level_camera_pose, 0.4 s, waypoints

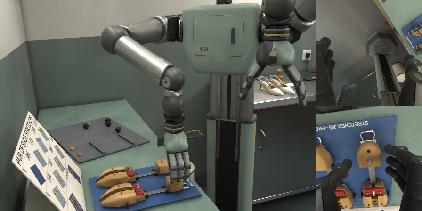R 36 506 920, -1 100 -1, 27 0 -96, 62, tips 0 -41 145, 23 35 147, 0 39 146, -23 38 147. L 289 222 780, 0 100 0, -89 0 45, 126, tips 0 76 145, 23 -74 147, 0 -74 147, -23 -74 147. Base. Camera 1429, -1 29 96, 100 4 0
R509626480499600499527500404062t500500500i500500500m500500500r500500500 L572555445500600500411500545126t500500500i500500500m500500500r500500500 B500500500

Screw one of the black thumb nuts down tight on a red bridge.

R509626480499600500527500404064t500496502i500511500m500505502r500508501 L572556445500600500411500545126
